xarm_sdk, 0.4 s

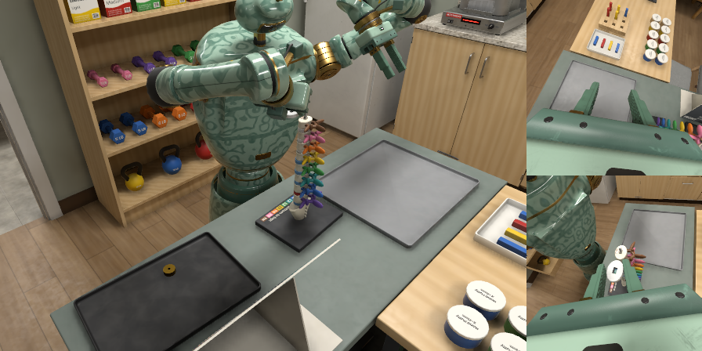R 536 -93 1124, -53 55 -64, 71 71 2, 30. L 467 242 1134, 63 28 -73, 41 -91 0, 53. Base. Camera 1227 -463 1503, -75 32 -58, 40 91 -1
right.set_servo_cartesian([536.5, -93.4, 1124.3, 178.2, -49.9, 136.4])
right.set_gripper_position(229)
left.set_servo_cartesian([467.0, 241.7, 1134.0, 179.8, -43.4, 24.0])
left.set_gripper_position(407)
base.move(0.0, 0.0, 0.0)

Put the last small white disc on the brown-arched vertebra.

right.set_servo_cartesian([529.7, -89.0, 1122.6, 178.8, -50.2, 139.3])
right.set_gripper_position(153)
left.set_servo_cartesian([467.2, 241.7, 1133.9, 179.8, -43.4, 24.0])
base.move(0.1, 0.1, 0.0)
